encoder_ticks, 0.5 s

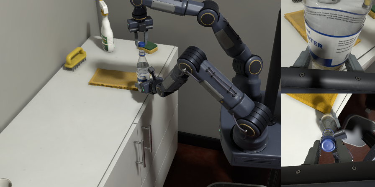R joints -31 43 -40 41 6 103 -113, 565 -170 301, 0 1 -100, -91 -41 0, 33. L joints -30 59 -2 96 157 30 -2, 573 -180 62, 61 -70 -38, -75 -66 0, 62. Torso joints 588. Camera 271 1409 1192, 16 -79 -60, -99 -16 -5
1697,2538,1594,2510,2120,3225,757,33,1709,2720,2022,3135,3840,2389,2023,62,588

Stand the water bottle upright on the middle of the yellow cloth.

1685,2525,1597,2597,2111,3153,757,27,1710,2721,2022,3134,3839,2389,2024,58,588
